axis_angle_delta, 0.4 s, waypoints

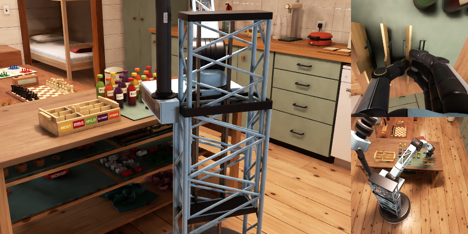R 848 -225 893, 19 7 -98, 90 40 20, 0, tips 0 -11 175, 30 7 177, 0 12 179, -30 4 177. Base. Camera -1354 562 1464, 90 -28 -33, -30 -96 0

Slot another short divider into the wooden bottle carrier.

position: -0.5 0.9 6.2; rotation: -0.15 0.26 -0.95 1.6; gripper: 0.0; thumb: 0.0 0.8 -0.3; index: 0.0 -0.2 0.0; middle: 0.0 -0.9 -0.3; ring: 0.0 -0.3 0.0
base: 0.0 0.0 0.0
